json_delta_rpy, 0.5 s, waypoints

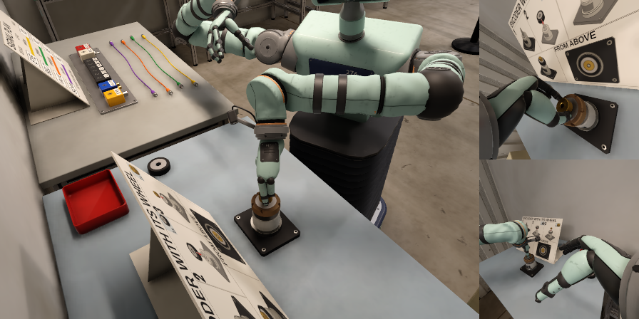R 392 -187 270, 24 74 -62, 97 -22 10, 81, tips 13 -10 103, 18 89 104, 3 90 105. L 629 35 106, 0 -1 -100, -85 -53 1, 13, tips 13 -22 104, 13 -58 105, 6 -38 53. Base. Camera 1042 286 619, -61 -45 -65, -55 83 -6

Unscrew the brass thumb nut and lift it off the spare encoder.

{"right": {"position": {"x": 0.1, "y": 0.3, "z": 0.1}, "rotation": {"roll": 0.0, "pitch": -0.1, "yaw": 0.0}}, "left": {"position": {"x": -0.5, "y": 0.8, "z": 1.4}, "rotation": {"roll": 0.2, "pitch": -0.2, "yaw": 25.2}, "grip": 0.00, "thumb": {"thumb_x": 0.8, "thumb_y": -10.2, "thumb_z": -2.7}, "index": {"index_x": 1.3, "index_y": 13.1, "index_z": -3.3}, "middle": {"middle_x": 0.0, "middle_y": 0.5, "middle_z": 0.7}}}
